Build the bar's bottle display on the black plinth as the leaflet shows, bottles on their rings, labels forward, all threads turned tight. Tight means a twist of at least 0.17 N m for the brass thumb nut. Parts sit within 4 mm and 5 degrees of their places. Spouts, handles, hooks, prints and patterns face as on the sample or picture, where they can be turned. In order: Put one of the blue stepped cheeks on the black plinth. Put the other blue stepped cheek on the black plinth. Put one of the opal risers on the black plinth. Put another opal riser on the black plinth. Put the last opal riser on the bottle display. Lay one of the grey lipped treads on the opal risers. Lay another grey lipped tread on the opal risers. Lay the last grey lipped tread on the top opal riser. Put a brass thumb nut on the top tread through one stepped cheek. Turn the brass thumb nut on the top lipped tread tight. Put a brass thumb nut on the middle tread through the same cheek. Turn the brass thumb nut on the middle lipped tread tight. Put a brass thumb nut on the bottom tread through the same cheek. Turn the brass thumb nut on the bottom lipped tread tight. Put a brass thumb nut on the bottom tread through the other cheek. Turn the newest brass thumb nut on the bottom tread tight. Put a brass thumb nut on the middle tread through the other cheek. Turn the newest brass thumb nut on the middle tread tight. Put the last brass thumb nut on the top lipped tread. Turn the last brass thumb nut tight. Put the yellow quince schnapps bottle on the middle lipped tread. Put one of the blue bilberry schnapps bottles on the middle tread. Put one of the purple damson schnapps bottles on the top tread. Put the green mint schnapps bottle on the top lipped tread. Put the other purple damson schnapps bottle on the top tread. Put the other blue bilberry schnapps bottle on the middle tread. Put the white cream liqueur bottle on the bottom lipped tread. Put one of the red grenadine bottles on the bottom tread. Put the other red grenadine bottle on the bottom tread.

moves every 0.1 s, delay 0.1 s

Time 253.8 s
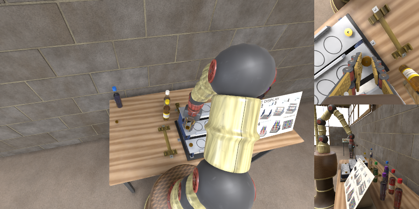C551 R551698366499600499407500537022e543544304

hold
hold
hold
R501500504
R503503508501500499500
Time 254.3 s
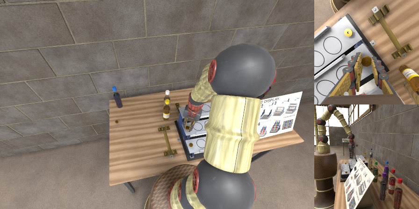C551 R551698366499600499407500537022e543544304

R503505506
R501505503
R500505500
R500504498
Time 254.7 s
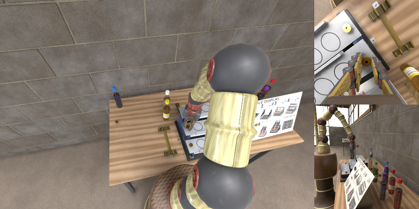C551 R552701368500600500407500537022e543546307

R500502498
hold
hold
R500500499500525500500
R500500499500550500500
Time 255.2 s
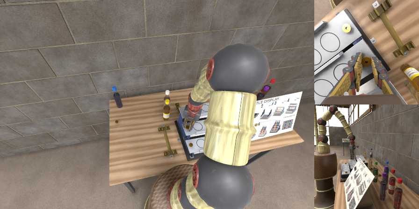C551 R552702368500600500407500537022e543547308

R500500499501560500500
R500500499501561500500
R500500499500562500500
R500500499500562500500
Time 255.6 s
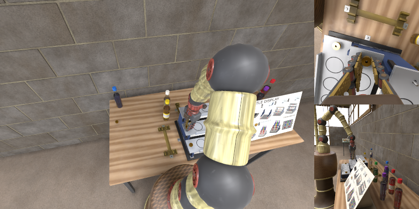C551 R552702368500600500471500596022e543547309

R500500499501562500500
R500500499501562500500
R500500499501562500500
R501500499501562500500
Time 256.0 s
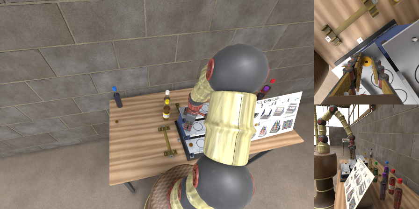C551 R552702368500600500547500588022e543547309

R501500499501562500500
R501500499501562500500
R501500498501562500500
R500500498501563500500
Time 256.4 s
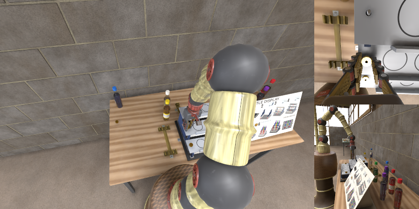C551 R552702368500600500598500518022e544547308

R500500498501563500500
R500500498500562500500
R500500498500562500500
R500500498501562500500
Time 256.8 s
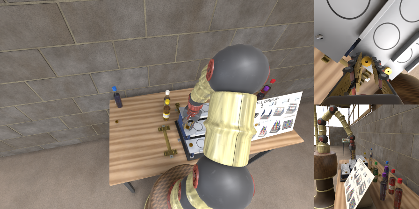C551 R552702368500600500575500434022e544547308

R500500498501562500500
R500500498500562500500
R500500498500562500500
R500500498501562500500
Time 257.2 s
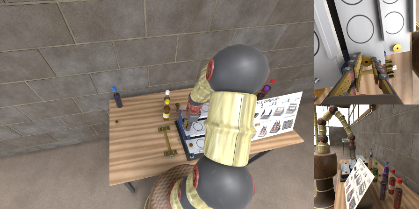C551 R552702368500600500484500401022e544547308

R500500498501562500500
R500500498501562500500
R500500498501562500500
R500500498501558500500
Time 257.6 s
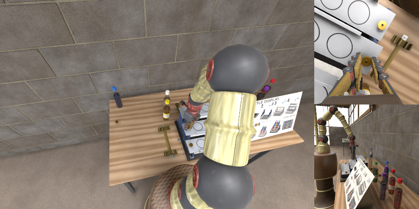C551 R552702368500600500419500442022e543547308

R500500498501537500500
R500500498500515500500
hold
hold
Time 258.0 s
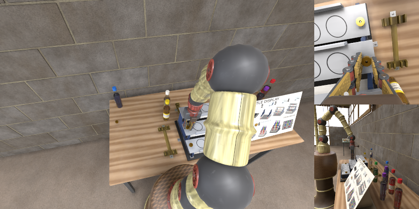C551 R552702368500600500400500493022e544547308

R499500498500500500511
hold
hold
hold
hold
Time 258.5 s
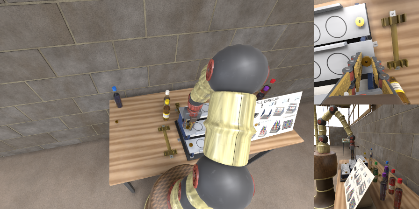C551 R552702368500600500400500494024e543547308

hold
R500498499500496500500
R500498499500475500500
R500498498500452500500
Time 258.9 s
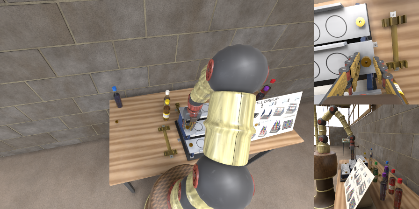C551 R552702368500600500401500488033e543547308

R500498498500441500500
R500498498500439500500
R500498498500439500500
R500499498500439500500
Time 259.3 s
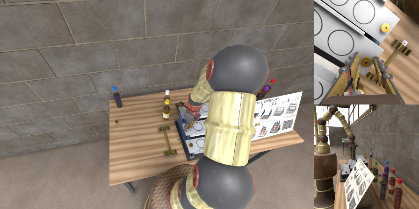C551 R552702368500600499444500417033e543547308

R500499499500439500500
R500499499500439500500
R500498499500438500500
R501498498500438500500
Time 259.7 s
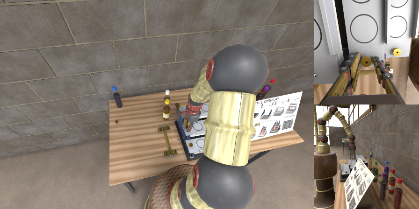C551 R552702368500600500530499405033e543547308

R501498498500439500500
R501498499500439500500
R500498499500439500500
R500499499500439500500
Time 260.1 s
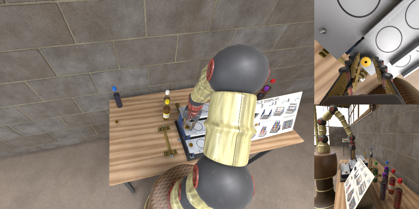C551 R552702368500600500593500464033e544547308

R500499499500439500500
R500498500500439500500
R500498500500439499500
R500498500500438499500
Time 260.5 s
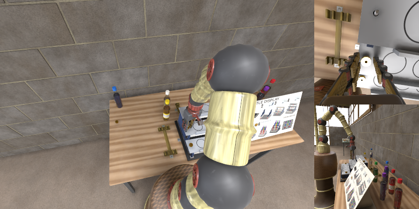C551 R552702368500600500586500550033e544547308

R499499499500438500500
R499498499500439500500
R499498499500439500500
R499498499500443500479
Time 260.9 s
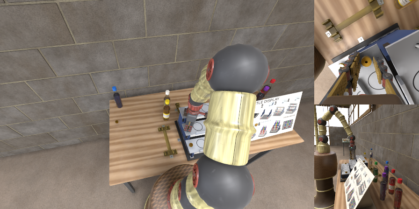C551 R552702368500600500514500599033e544547308

R500499499500464500500
R500499499500486500500
hold
hold
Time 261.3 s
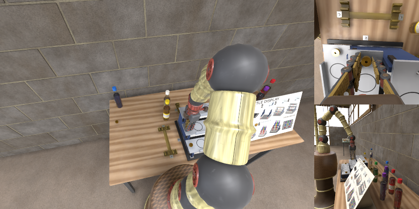C551 R552702368500600499470501595023e544547309

hold
hold
hold
hold
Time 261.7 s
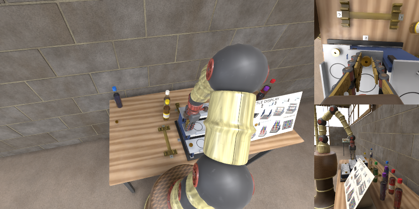C551 R552702368500600500470501596022e544547309

hold
R500498498501504500500
R500498498501525500500
R500498498500548500500
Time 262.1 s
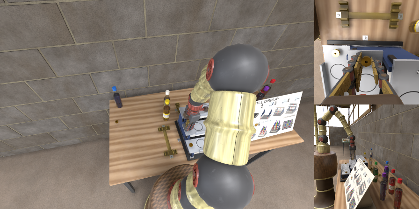C551 R552702368500600500476500597022e544547308

R500498498501559500500
R500498498501561500500
R500498498500561500500
R500498498501561500500
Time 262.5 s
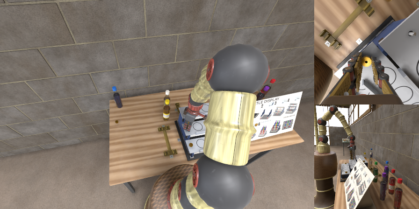C551 R552702368500600500558500582022e544547308

R500498498501562500500
R500498499500562500500
R500498499500561500500
R500498499501561500500
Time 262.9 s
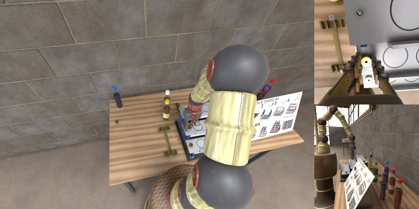C551 R552702368500600499600500506022e544547308

R500498499501561500500
R500498499500561500500
R500498499500561500500
R500498499501562500500
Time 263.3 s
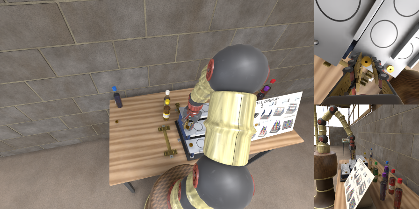C551 R552702368500600500567500426022e544547308

R500498499501562500500
R500498499500561500500
R500498499500561500500
R500498499501561500500
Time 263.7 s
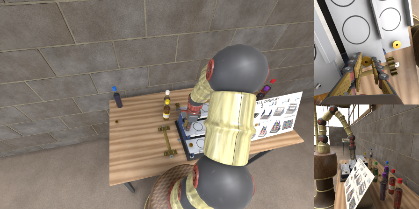C551 R552702368500600500483500401022e544547308

R500498499501561500500
R500498499500562500500
R500498498500562500500
R500498498500557500500
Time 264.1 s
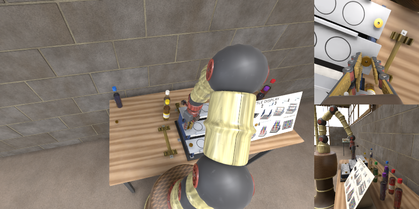C551 R552702368500600500412500452022e544547308

R500498498500536500500
R500498498500514500500
hold
hold
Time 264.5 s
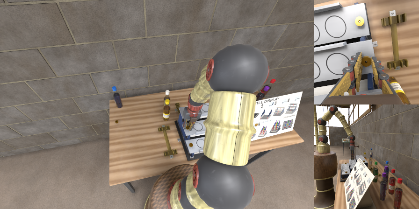C551 R552703368500600500400500494022e544547308

R500498498500499500511
hold
hold
hold
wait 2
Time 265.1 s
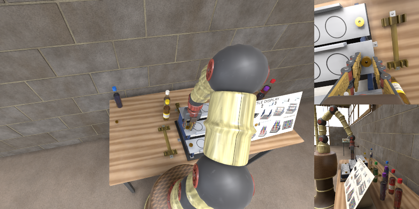C551 R552702368500600500400500494031e544547308

R499498499500496499500
R499498499500475499500
R500498498500452500500
R500499498500441500500
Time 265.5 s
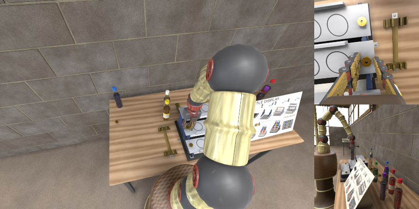C551 R552702368501600500402501479033e543547308

R500499498500439500500
R500499498500439500500
R500498498500439500500
R500498499500439500500
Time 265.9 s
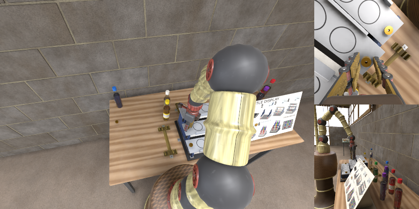C551 R552702368500600500454500411033e543547308

R500498499500439500500
R501499499500439500500
R501499498500439499500
R500498498500438499500
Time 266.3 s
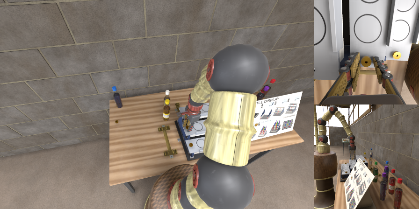C551 R552702368500600500540500408033e544547308

R500498499500438500500
R500498500499439500500
R500499500500439500500
R500499499500439500500
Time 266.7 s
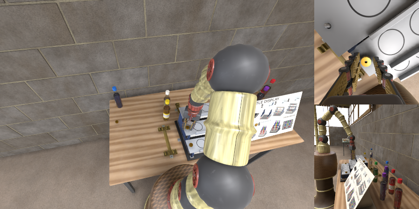C551 R552702368500600500597500475033e544547309

R500498498500439499500
R500498499500439499500
R500498500500439500500
R500499500500439500500
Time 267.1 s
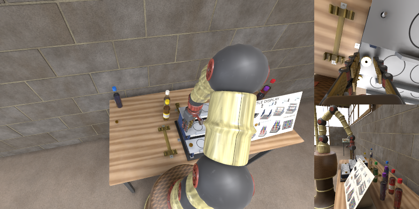C551 R552702368501600500580500560033e544547308

R500498500500438500500
R499498499500438500500
R499498499500443500479
R499499498500464500500
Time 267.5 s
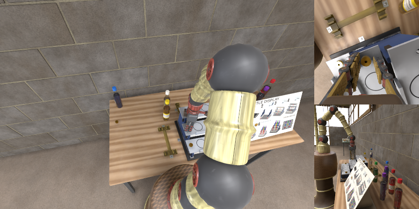C551 R552702368500600500502500600033e544547309

hold
R500499499500498500500
R500498499
hold
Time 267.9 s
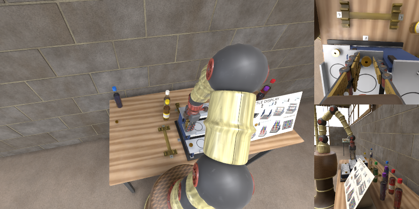C551 R552702368500600499471501596028e544547309

hold
hold
hold
hold
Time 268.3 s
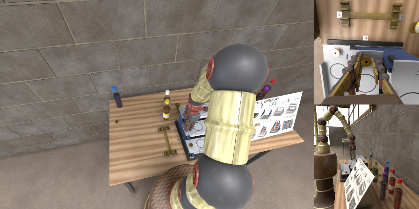C551 R552702368500600499471501596023e544547309

R500498499501504500500
R500498499501525500500
R500498499500548500500
R500498499500559500500
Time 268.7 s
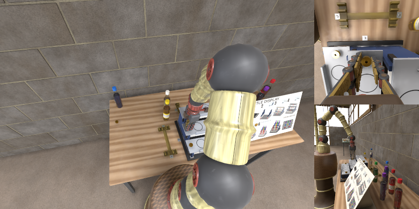C551 R552703368500600500485500599022e544547309

R500498499501561500500
R500498499500561500500
R500498499500561500500
R500498499501561500500
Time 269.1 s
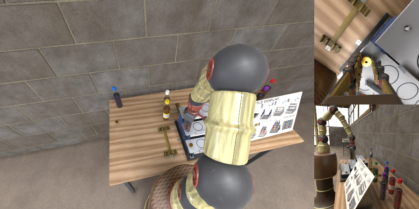C551 R552703368500600500566500575022e544547309

R500498499501561500500
R500498499501562500500
R500498498500562500500
R500498499500561500500
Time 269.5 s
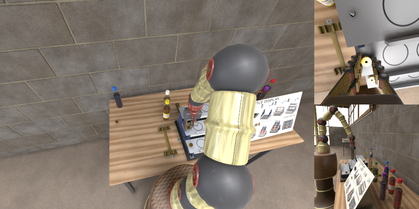C551 R552703368500600500600500494022e544547309

R500498498501561500500
R500498498501561500500
R500498499500561500500
R500498499500562500500
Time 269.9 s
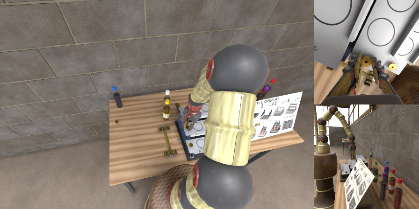C551 R552703368500600500558500419022e544547308

R500498499501562500500
R500498499501561500500
R500498499501561500500
R500498499501561500500
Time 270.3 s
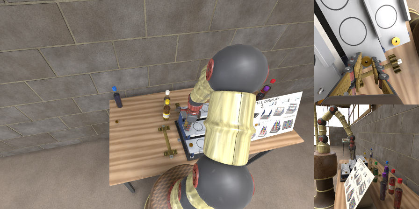C551 R552703368500600500472500404022e544547308

R500498499500561500500
R500498499500561500500
R500498499500558500500
R500498498500537500500
